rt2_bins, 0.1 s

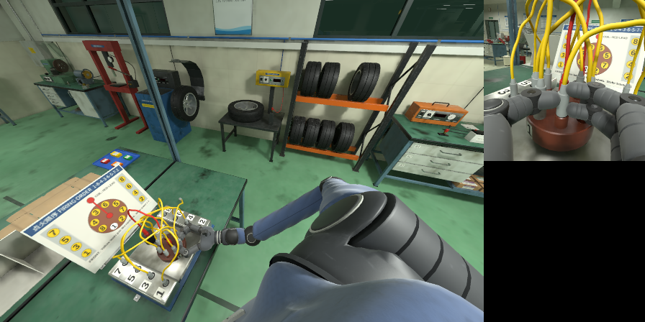R 588 -55 942, 60 80 -3, 80 -60 3, 6, tips 0 -17 159, 15 11 160, -15 13 160. Base. Head -40 39. Camera 120 -63 1731, 59 -49 -64, -64 -77 0

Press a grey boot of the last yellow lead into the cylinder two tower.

0 128 128 128 128 128 128 255 128 120 132 128 136 131 128 135 131 128 128 128 128 128
